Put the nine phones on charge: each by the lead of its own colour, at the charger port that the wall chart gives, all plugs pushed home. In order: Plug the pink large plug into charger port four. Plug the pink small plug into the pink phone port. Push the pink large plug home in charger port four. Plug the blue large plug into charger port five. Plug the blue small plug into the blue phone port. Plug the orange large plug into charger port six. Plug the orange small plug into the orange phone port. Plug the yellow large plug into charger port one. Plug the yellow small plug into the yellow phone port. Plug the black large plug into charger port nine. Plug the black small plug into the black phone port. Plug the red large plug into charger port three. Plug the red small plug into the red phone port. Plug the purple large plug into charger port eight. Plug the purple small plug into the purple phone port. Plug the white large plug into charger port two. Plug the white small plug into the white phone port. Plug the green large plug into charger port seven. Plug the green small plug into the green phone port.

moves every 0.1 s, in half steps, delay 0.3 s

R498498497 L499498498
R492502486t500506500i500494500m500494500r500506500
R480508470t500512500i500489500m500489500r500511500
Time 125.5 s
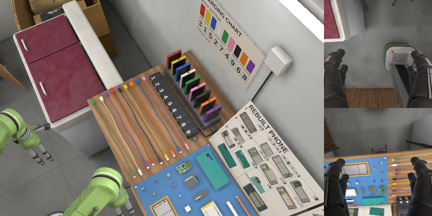C565 R458739277500600500457500590126t518426647i518574647m482574647r482426647e404692224 L369759330500600500543500410126t518574647i518426647m482426647r482574647e322722275

R465518444t500511500i500489500m500489500r500511500
R449526419t500509499i500489499m500489499r500511499 L498498494
R438534401t500506500i500489500m500489500r500511500
R434536397t500505500i500489500m500489500r500511500
R436536398t500505500i500488500m500488500r500512500
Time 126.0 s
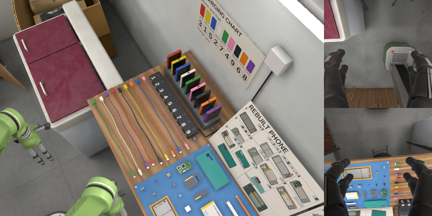C565 R451743267500600501457500590106t518439647i518561647m482561647r482439647e397700215 L369759330500600500543500410126t518574647i518426647m482426647r482574647e322722275

R434536399t500507500i500489500m500489500r500511500e435552427 Le501498502
R434536399t500508500i500489500m500489500r500511500e433558428
R434538399t500509500i500488500m500488500r500512500e433558431
R436538398t500509500i500488500m500488500r500512500e430552430
R436536398t500509500i500488500m500488500r500512500
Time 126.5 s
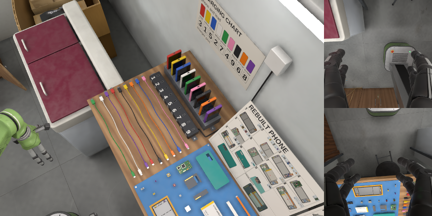C565 R434752241501600501457499590080t518449647i518544647m482544647r482456647e378715193 L369759330500600500544500410126t518574647i518426647m482426647r482574647e322722275

R434536399t500509500i500488500m500488500r500512500
R435536401t500510500i500488500m500488500r500512500
R445532417t500512500i500493500m500493500r500507500
R460524440t500512500i500494500m500494500r500506500
R478514464t500512500i500496500m500496500r500504500
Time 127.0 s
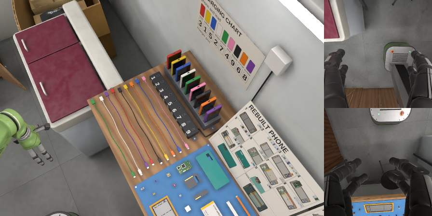C565 R417761214501600501457499590048t518463647i518527647m482527647r482473647e356727175 L369759330500600500544500410126t518574647i518426647m482426647r482574647e322722275

R489506486t500504499i500493498m500493498r500507498
Rt500513496i500478492m500478492r500522492
Rt500504500i500499500m500499500r500501500
R499500498t500509498i500491497m500491497r500509497
Rt500497502i500511504m500511504r500489504
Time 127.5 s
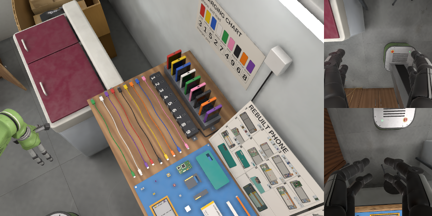C565 R412765206500600500457500590021t518478646i518515645m482515645r482485645e349729170 L369759330500600500543500410126t518574647i518426647m482426647r482574647e322722275

hold
R498500497
hold
hold
hold
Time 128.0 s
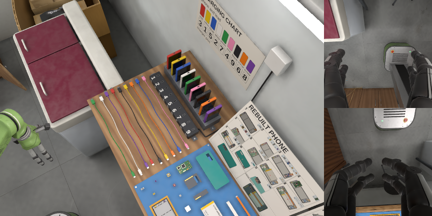C565 R412765206500600500457500590022t518480646i518518646m482518646r482482646e349728170 L369759330500600500543500410126t518574647i518426647m482426647r482574647e322722275

B502501500
B508505501
B516511502
B524517502
B531521503
B538525504
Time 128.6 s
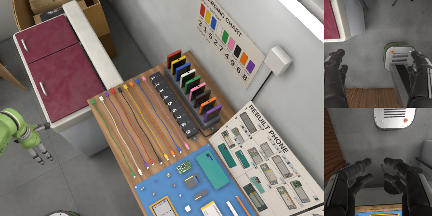C565 R413765208500600501456500590024t518480647i518520647m482520647r482480647e351729174 L370758332500600501544501410126t518574647i518426647m482426647r482574647e324722278

B544530505
B549533505
B553536505
B556538505
B557539506
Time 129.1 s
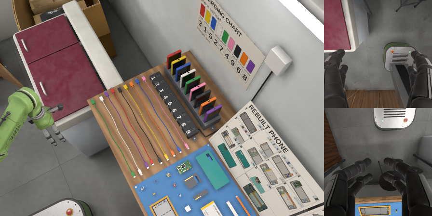C565 R426765232500600500455500589024t518480647i518520647m482520647r482480647e364729196 L381758356500600500545500411126t518574647i518426647m482426647r482574647e335722300

B558539506
B558539506
B556537506
B553536505
B550533505
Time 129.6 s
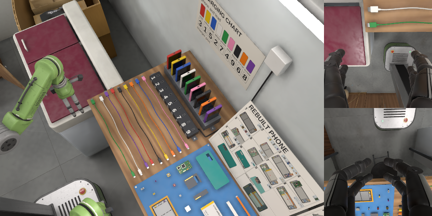C565 R444765267500600500453500588024t518480647i518520647m482520647r482480647e382729229 L397759390500600500547500412126t518574647i518426647m482426647r482574647e352722333

B545530504
B539526504
B532522503
B525517503
B517512502
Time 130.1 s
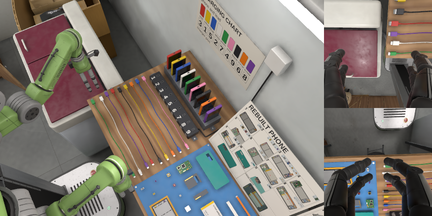C565 R459765296500600500452500588024t518480647i518520647m482520647r482480647e397728257 L409759418500600500548500413126t518574647i518426647m482426647r482574647e365722360

B509506501
hold
L498496494
hold
hold
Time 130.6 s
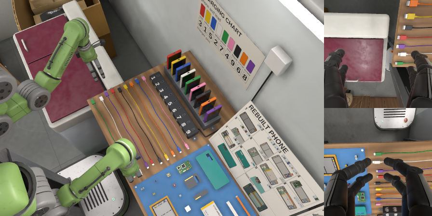C565 R463765305500600500451500587024t518480647i518520647m482520647r482480647e402728266 L412759427500600500549500413126t518574647i518426647m482426647r482574647e369722368

hold
hold
hold
hold
hold
